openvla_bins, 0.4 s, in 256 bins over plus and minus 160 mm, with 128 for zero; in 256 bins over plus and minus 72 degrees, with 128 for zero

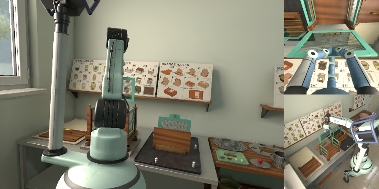R -168 -120 1239, -1 95 31, -71 -22 67, 0, tips 0 -6 145, 5 3 145, -11 7 146. Base. Camera 533, 5 -99 -14

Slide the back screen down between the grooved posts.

128 135 128 128 128 128 32 128 128 128 128 128 128 128 128 128 128 128 128
